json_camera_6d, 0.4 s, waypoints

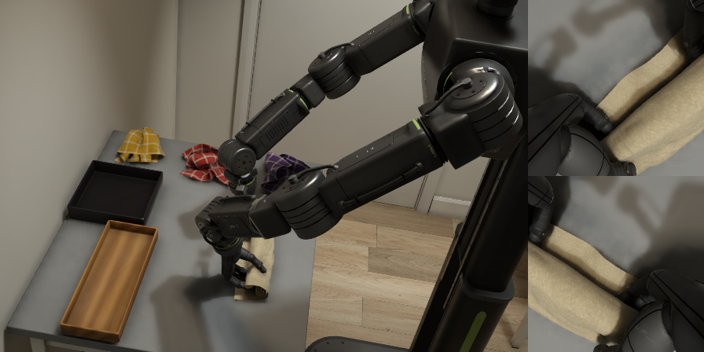R 0 131 1551, 72 65 23, -65 53 54, 31, tips 13 18 104, 18 62 105, 3 62 105, -11 61 102, -23 63 92. L -15 216 1460, 79 48 39, 61 -56 -55, 13, tips 13 -24 104, 17 -50 105, 3 -49 105, -11 -49 102, -23 -46 92. Base. Camera 1111, 11 -77 -63
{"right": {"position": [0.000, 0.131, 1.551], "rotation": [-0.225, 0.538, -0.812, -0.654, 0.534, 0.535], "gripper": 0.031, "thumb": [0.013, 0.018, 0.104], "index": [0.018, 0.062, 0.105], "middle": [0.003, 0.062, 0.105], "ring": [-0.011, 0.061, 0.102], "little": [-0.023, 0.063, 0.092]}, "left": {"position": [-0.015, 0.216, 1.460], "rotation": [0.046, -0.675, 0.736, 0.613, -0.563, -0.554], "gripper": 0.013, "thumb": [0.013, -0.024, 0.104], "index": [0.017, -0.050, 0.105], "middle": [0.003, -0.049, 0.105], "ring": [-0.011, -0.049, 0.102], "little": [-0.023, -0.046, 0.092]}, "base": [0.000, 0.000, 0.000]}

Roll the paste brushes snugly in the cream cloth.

{"right": {"position": [-0.006, 0.126, 1.547], "rotation": [-0.215, 0.533, -0.818, -0.734, 0.465, 0.496], "gripper": 0.044, "thumb": [0.013, 0.011, 0.104], "index": [0.017, 0.070, 0.105], "middle": [0.003, 0.068, 0.105], "ring": [-0.011, 0.069, 0.102], "little": [-0.023, 0.070, 0.092]}, "left": {"position": [-0.015, 0.216, 1.460], "rotation": [0.047, -0.675, 0.736, 0.612, -0.564, -0.555], "gripper": 0.000, "thumb": [0.014, -0.037, 0.100], "index": [0.017, -0.044, 0.103], "middle": [0.004, -0.047, 0.104], "ring": [-0.010, -0.048, 0.102], "little": [-0.023, -0.046, 0.092]}, "base": [0.000, 0.000, 0.000]}
